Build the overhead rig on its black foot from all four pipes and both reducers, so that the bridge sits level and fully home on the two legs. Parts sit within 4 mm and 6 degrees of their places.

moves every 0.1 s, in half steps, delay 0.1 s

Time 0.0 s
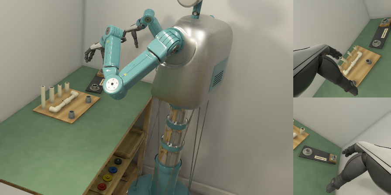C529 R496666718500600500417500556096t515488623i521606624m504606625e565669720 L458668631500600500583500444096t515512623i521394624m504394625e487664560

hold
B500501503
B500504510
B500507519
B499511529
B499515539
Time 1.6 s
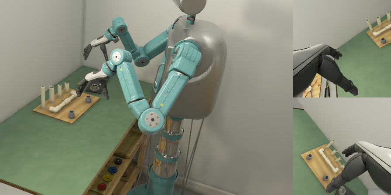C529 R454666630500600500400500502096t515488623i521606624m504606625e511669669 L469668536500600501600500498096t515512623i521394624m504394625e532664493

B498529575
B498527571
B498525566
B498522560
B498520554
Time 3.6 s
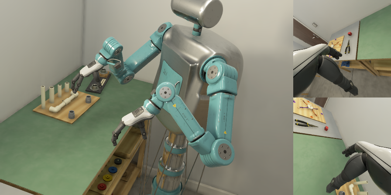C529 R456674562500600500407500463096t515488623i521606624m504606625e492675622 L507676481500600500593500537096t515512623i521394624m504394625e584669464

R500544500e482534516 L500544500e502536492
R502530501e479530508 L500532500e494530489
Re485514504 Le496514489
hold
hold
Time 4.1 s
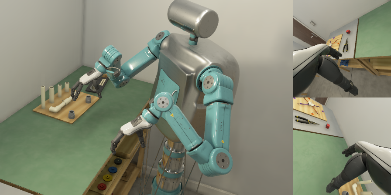C529 R456680562500600500407500463096t515488623i521606624m504606625e488681624 L507682481500600500593500537096t515512623i521394624m504394625e583675462

hold
hold
R498502499
R493504510t500505501i500495501m500494500
R480510528500504500500t500511501i500489501m500489500
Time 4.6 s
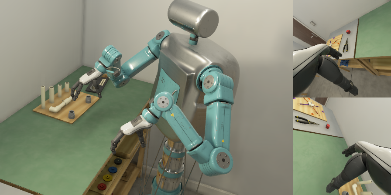C529 R456680562500600500407500463096t515489623i521604625m504605625e488681625 L507682481500600500593500537096t515512623i521394624m504394625e584675462

R463516551500506500500t500511501i500488501m500488500
R448522573500508500500t500513500i500488500m500488500
R441526585500510500500t500512500i500489500m500488500
R439528588500510500500t500512500i500489500m500488500
R440526587500510500500t500513500i500489500m500488500
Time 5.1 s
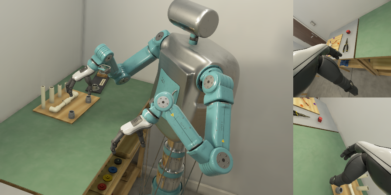C529 R441687583500600500404500471059t515509624i521584626m504584625e490683640 L507682481500600501593500537096t515512623i521394624m504394625e584675462

R438526586500510500500t500501500i500500499m500499500
R438526586500510500500t500509499i500495499m500498499
R439528588502510501500t500499500i500497500m500497500
R439526588501512503500t500504500i500495500
R438526586499512502500t500502500i500496500m500496500
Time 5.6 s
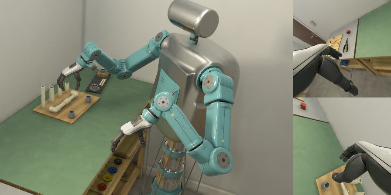C529 R426693604500600500402500479048t515515624i521578625m504579625e492682655 L507682481500600500593500537096t515512623i521394624m504394625e584675462

R438526586500510500500t500507500i500496500m500499500
R440526587500510500500t501519497i500489499m500495499
R439526588502510501500t500501500i500499500m500499500
R437528588501510503500i500502500m500499500
R438530586499510502500
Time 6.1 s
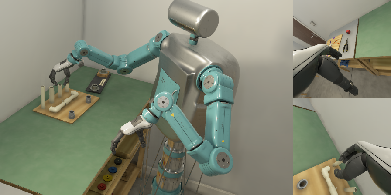C529 R409700627501600500401501488036t515523624i521573625m504576625e492678663 L507682481500600500593500537096t515512623i521394624m504394625e584675462

R441532585499510502500
R443538579502510501500
R448544573502510501500t500499500
R459546554502508501500
R477542531
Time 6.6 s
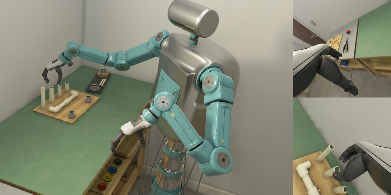C529 R395711646501600500400501497041t515519624i521575625m504576625e489674663 L507682481500600500593500537096t515512623i521394624m504394625e584675462

R490532513
hold
hold
hold
R502516501499500502500t500501500
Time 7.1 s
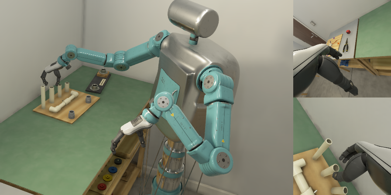C529 R394715648500600501400500497041t515519624i521575625m504576625e489674662 L507682481500600500593500537096t515512623i521394624m504394625e584675462

R502534501t500506500i500497500m500498500
R502548501t500501500i500500501m500500501
R501552498t500506499i500497500m500498500
R501546498t500501500i500499500m500498500
R500532500t500503500i500495500m500495500
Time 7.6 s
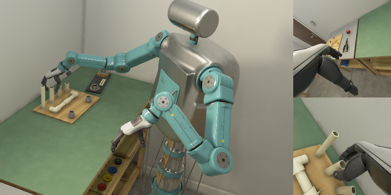C529 R394726648500600500400500497034t515523624i521573625m504574625e490677660 L507682481500600500593500537096t515512623i521394624m504394625e584675462

R500516500t500502501i500496500m500495500
R500506500t500503500i500495500m500495500
Rt500503500i500495500m500495500
Rt500504500i500495500m500495500
Ri500495500m500495500
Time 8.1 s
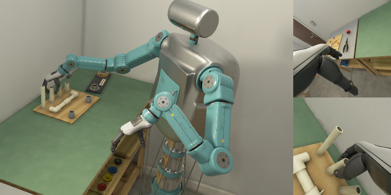C529 R394728648500600500400500497024t515527624i521566625m504567625e490677660 L507682481500600500593500537096t515512623i521394624m504394625e584675462

Rt500504500i500495500m500495500
Rt500499500i500500499m500495500
R500496500t500501500i500498500m500499500
R500478500t500507498i500496499m500499499
R501454503500502500500t501514496i500492498m500498498
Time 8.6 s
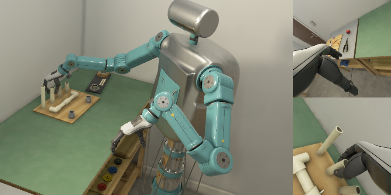C529 R394725648500600500400500497020t515528624i521563626m504563626e490677660 L507682481500600500593500537096t515512623i521394624m504394625e584675462

R505426509500510500500t501512497i500493498
R512408521500520500500i499493498m500496499
R524412542500526500500t501511498i499492498m500496499
R536432565500528500500t501512497i499491497
R546456581500526500500t501514496i499490497m500495498
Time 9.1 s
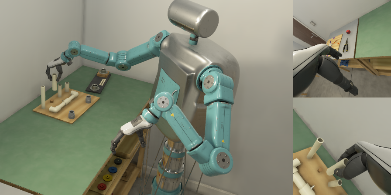C529 R399706657499600500401499515019t515529624i521563625m504563625e493674669 L507682481500600500593500537096t515512623i521394624m504394625e584675462

R551476590500524500500
R554492593498522499500e551494561
R554502593500520500500i500490497
R554506593501520498500
R554506593501520498500
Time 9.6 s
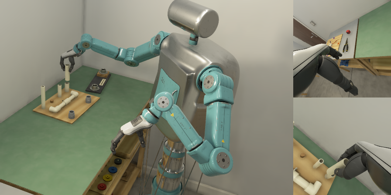C529 R413704681499600500406499534018t515529624i521563625m504563625e506674683 L507682481500600501593500537096t515512623i521394624m504394625e583675462

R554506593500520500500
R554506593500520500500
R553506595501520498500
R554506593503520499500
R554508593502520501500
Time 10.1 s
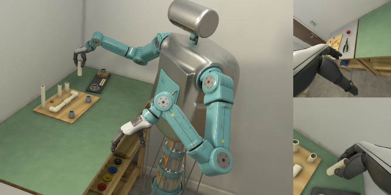C529 R428705708498600501415498552018t515529624i521563625m504563625e519674691 L507682481500600501593500537096t515512623i521394624m504394625e584675462

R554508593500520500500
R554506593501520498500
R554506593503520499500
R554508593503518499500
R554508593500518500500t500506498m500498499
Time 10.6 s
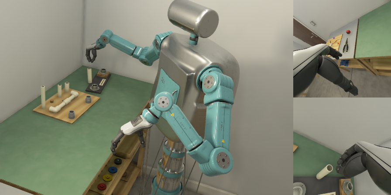C529 R442707734498600501425498566000t516541621i521554623m504558624e528674693 L507682481500600501593500537096t515512623i521394624m504394625e583675462

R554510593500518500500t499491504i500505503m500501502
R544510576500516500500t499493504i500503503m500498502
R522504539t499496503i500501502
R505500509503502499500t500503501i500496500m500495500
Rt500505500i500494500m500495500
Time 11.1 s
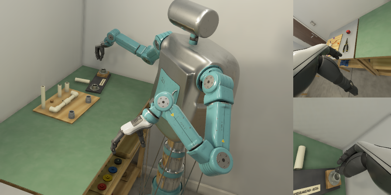C529 R449708746498600501431498572005t515536624i521556625m504556625e530672695 L507682481500600500593500537096t515512623i521394624m504394625e583675462

Rt500505500i500495500m500495500
Rt500505500i500496500m500496500
R498502499499502502500t500503500i500498500m500498500
R494506495497508505500t500496501i500506501m500506501
R488512488497516507500t500485500i500514501m500512500
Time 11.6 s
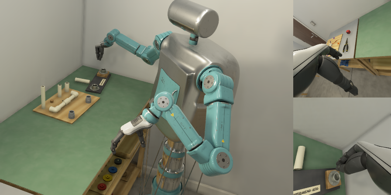C529 R448709746497600500433498574000t515540625i521553626m504552626e530673694 L507682481500600500593500537096t515512623i521394624m504394625e583675462

R480520482496524514500t501484499i501521500m500516499
R473526477494528517500t500484499i500517499m500517499
R471532473494532517500i500512498
R467534471494532517500i500504499
R464534468493532519500
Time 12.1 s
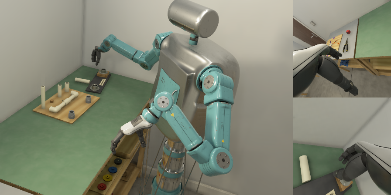C529 R441716739483599498455494589036t515521624i521573626m504573625e526681687 L507682481500600500593500537096t515512623i521394624m504394625e583675462

R466534469493532519500
R469534472494532517500
R471534473494530517500
R474530475495530520500
R477526478495532520500
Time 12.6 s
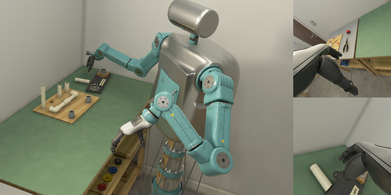C529 R432725731464593500486494599038t515521624i521573626m504573625e519688675 L507682481500600500593500537096t515512623i521394624m504394625e583675462

R481526480494532517500
R482524483494530517500
R485522484494530517500
R488520488495526515500
R488522488498516510500
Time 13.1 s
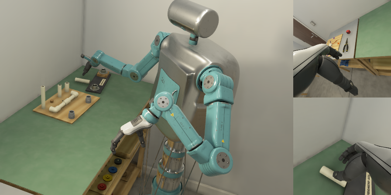C529 R427730728452588506511499599038t515521624i521573626m504573625e513691665 L507682481500600500593500537096t515512623i521394624m504394625e583675462

R489522490
hold
R498504499
hold
hold
R498522499498500499500
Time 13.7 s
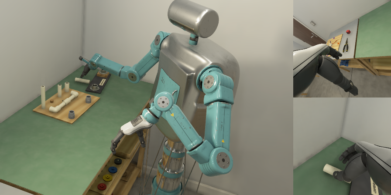C529 R426733726451587507513500599038t515521624i521573626m504573625e511691664 L507682481500600500593500537096t515512623i521394624m504394625e583675462

R497544501t500503500i500496500m500498500
R497552501t500505500i500494500m500496500
R500542500501502498500t500505500i500494500m500496500
R500524500t500505500i500494500m500496500
R500508500500500500500t500504500i500494500m500496500
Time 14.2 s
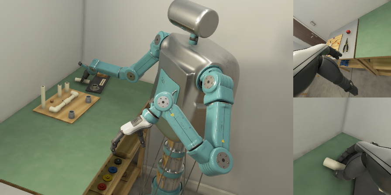C529 R425743726452588507514500599027t515526624i521567626m504569625e508690663 L507682481500600500593500537096t515512623i521394624m504394625e583675462

Rt500504500i500494500m500496500
Rt500499500i500499499m500496500
Rm500496500
Rm500495500
Rt500504499i500498500m500501500
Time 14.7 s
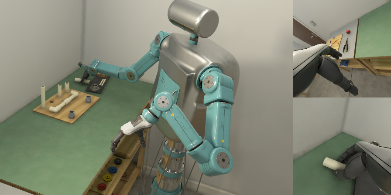C529 R426743726452587506514500599024t515525625i521564625m504564625e509690663 L507682481500600500593500537096t515512623i521394624m504394625e583675462

Rt501510498i499495499m500500499
Rt501515496i499492498m500498498
R500498500t501515496i499491497m500495498
R500488500i500490497
R500474500
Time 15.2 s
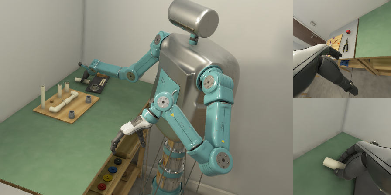C529 R426742726452588506514500599020t515528624i521564625m504565625e509690663 L507682481500600500593500537096t515512623i521394624m504394625e583675462

R500460500
R500454500e509500509
R500462500
R499472502
R500486500
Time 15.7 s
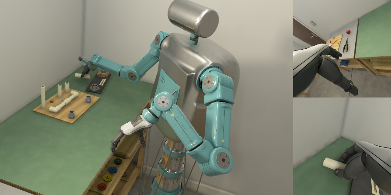C529 R426732727452587506514500599020t515528624i522563625m504564625e511690664 L507682481500600500593500537096t515512623i521394624m504394625e584675462

R500494500
hold
hold
R499494502503496495500
R499488502506492487500
R502480505510486478500
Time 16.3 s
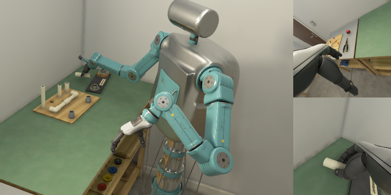C529 R426731727454589507512499599020t515528624i522563625m504564625e510690665 L507682481500600500593500537096t515512623i521394624m504394625e584675462

R507476510513484473500
R509476513514482471500
R509482513514482471500t500513497
R509484513514482471500
R511486514514482471500
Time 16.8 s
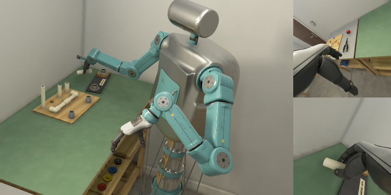C529 R428726730476596512495486599020t515528624i522563625m504564625e509686671 L507682481500600500593500537096t515512623i521394624m504394625e584675462

R513486515514480471500
R516486518514480471500
R518488519513482473500
R517488521515482474500
R518488522514482471500
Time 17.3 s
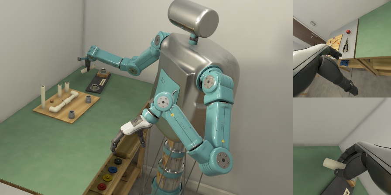C529 R433723735498597523473478594020t515528624i522563625m504564625e510683676 L507682481500600500593500537096t515512623i521394624m504394625e584675462

R522486524514482471500
R526486525514482471500
R527486528515482472500
R526488530514482471500
R527490528514482471500
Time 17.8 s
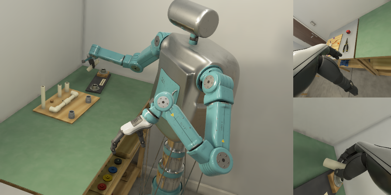C529 R441719743520590538450476583020t515528624i522563625m504564625e514680682 L507682481500600500593500537096t515512623i521394624m504394625e584675462

R525492527514482471500
R524492524514480471500
R522494524514482471500
R521496521514482471500e518484524
R519498520514482471500
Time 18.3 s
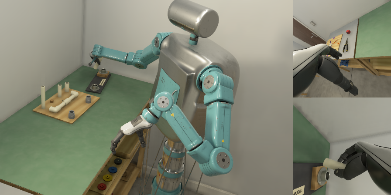C529 R447717749534578552433481571020t515528624i522563625m504564625e518677688 L507682481500600500593500537096t515512623i521394624m504394625e583675462

R518498519514482471500
R517500517513482473500
R516502514513482473500
R513502510515482474500
R513504510514484475500
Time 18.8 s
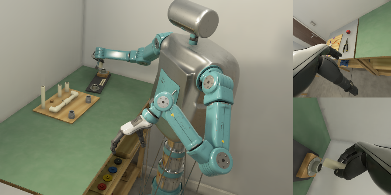C529 R452716754541561568418492557020t515528624i522563625m504564625e522674692 L507682481500600500593500537096t515512623i521394624m504394625e583675462

R512512512507490486500
R514518513503496495500
R509514509
hold
R500500500
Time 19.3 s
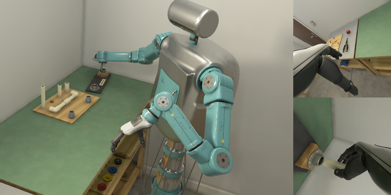C529 R455719757542553573414497551020t515528624i522563625m504564625e523674692 L507682481500600500593500537096t515512623i521394624m504394625e583675462

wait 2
R500502500
R501506498
R501510498
R501512498
R501512498t502513497i499491497
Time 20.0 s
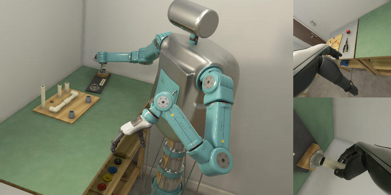C529 R455720757542553573414497551020t515528624i522563625m504564625e523674692 L507682481500600500593500537096t515512623i521394624m504394625e583675462

R500512500
R500510500
R500510500
R500512500
R500512500
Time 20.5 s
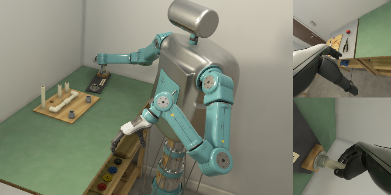C529 R455723757542553573414497551020t515528624i521563625m504564625e522675690 L507682481500600500593500537096t515512623i521394624m504394625e583675462

R500512500
R500512500
R500512500
R500512500
R500508500
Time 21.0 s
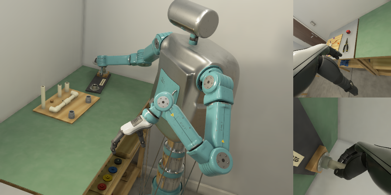C529 R455726757542553573414497551020t515528624i521563625m504564625e521676689 L507682481500600500593500537096t515512623i521394624m504394625e583675462

hold
hold
Rt501508498i500494498m501497499
Rt500502500i500499500m500499500
R500500500t500499500i500501500m500501500
Rt500499500i500502500m500502500
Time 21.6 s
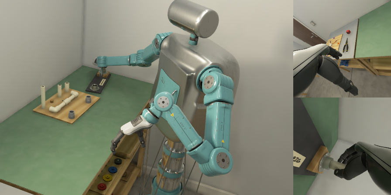C529 R455727757542553573414497551023t514526625i521564625m504566625e521676689 L507682481500600500593500537096t515512623i521394624m504394625e583675462

R500498500t500498500i500502500m500502500
R500492500t501498500i500503500m500503500
R500472500t501494500i500507500m500507500
R500450500i500507500m500506500
R500428500
R499418497497500501500i500503500
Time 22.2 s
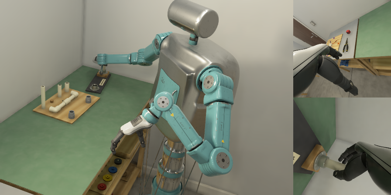C529 R455717757542553573414497551036t515521624i521572625m504573625e524673693 L507682481500600500593500537096t515512623i521394624m504394625e583675462

R487434481486500507500
R472458460474498512500
R458482438468498516500e486498498
R449498425467500518500e476504489
R444510417470500517500
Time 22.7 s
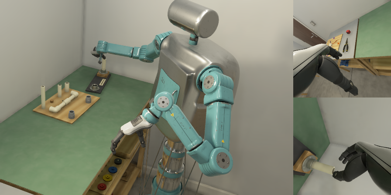C529 R448708747535570562414499551038t515520624i521573625m504573625e523671694 L507682481500600500593500537096t515512623i521394624m504394625e583675462

R441516413474498514500
R440518410473498516500
R441518413470498517500
R441518413468498516500
R443518414468498516500
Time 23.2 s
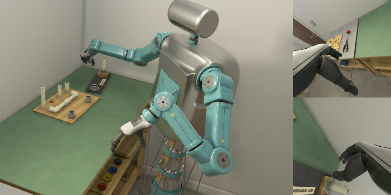C529 R432713723523588542413499550038t515520624i521573625m504573625e514676686 L507682481500600500593500537096t515512623i521394624m504394625e583675462

R441520413470498517500
R441520413473498516500
R443522414474498514500
R444524417473498516500
R451526426472498518500
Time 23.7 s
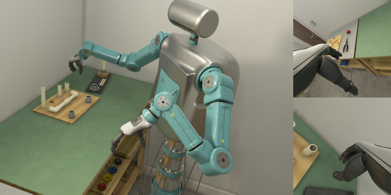C529 R417718699510598517412501548038t515520624i521573625m504573625e505681674 L507682481500600500593500537096t515512623i521394624m504394625e583675462

R460526439473498516500
R473524459480498510500
R481520474490498507500
R493514488496500503500
hold
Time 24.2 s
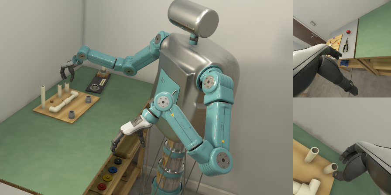C529 R408725685500600500412500547038t515520624i521573625m504573625e502683668 L507682481500600500593500537096t515512623i521394624m504394625e583675462

hold
R499512502
R499526502
R499540502
R500546500t500504500i500498500m500497500
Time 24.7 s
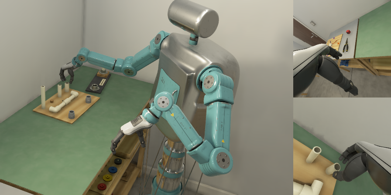C529 R408728686500600500412500547038t515520624i521573625m504573625e502683667 L507682481500600500593500537096t515512623i521394624m504394625e583675462

R500540500t500506500i500496500m500495500
R500526500
R500514500t500505500i500496500m500495500
Rt500504500i500496500m500495500
Rt500504500i500496500m500495500
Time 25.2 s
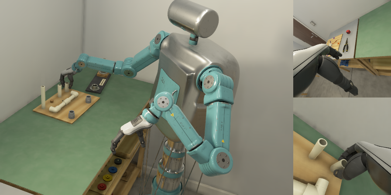C529 R408736686500600500412500547026t515527624i521569625m504567625e502684666 L507682481500600500593500537096t515512623i521394624m504394625e583675462

Rt500504500i500496500m500495500
Rt500502500i500496500m500495500
Rt500502499i500499500m500499500
Rt500508498i500497499m501499499
R500496500t501514496i499494498m501497498
